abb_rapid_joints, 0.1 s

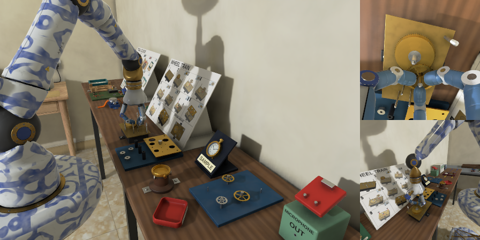R joints -32 30 10 103 -7 47 62, 416 290 911, 0 0 -100, 95 -30 0, 14, tips 0 -15 133, 13 8 133, -13 7 132. Torso joints 523. Base. Camera 189 -604 1303, 39 84 -38, 90 -43 -1
MoveAbsJ [-31.5,30.1,9.9,103.4,-6.7,47.3,62.0], vmax, fine, tool0;
g_MoveTo 13.8;
Set_thumb [0.0,-14.7,132.7];
Set_index [13.1,7.6,132.7];
Set_middle [-13.1,7.1,132.2];
Set_torso [522.8];
Set_base [0.0,0.0,0.0];

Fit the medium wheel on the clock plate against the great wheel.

MoveAbsJ [-31.3,28.5,10.1,102.6,-6.3,49.6,61.7], vmax, fine, tool0;
g_MoveTo 14.0;
Set_thumb [0.0,-14.8,132.6];
Set_index [13.2,7.8,132.7];
Set_middle [-12.9,6.7,132.2];
Set_base [0.0,0.1,0.0];
